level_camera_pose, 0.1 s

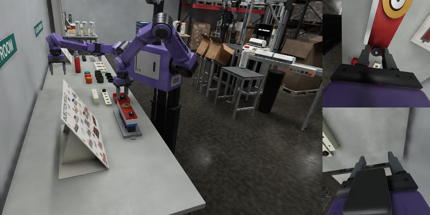R -655 457 1356, 0 100 0, -93 0 -37, 66. L -196 508 1158, -1 100 0, -86 -1 -51, 37. Base. Camera 635, 3 44 90, 100 -8 0
R336614589500600500407500463066 L451627539499600500414499449037 B500500500

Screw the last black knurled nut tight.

L451627539499600500454499411037
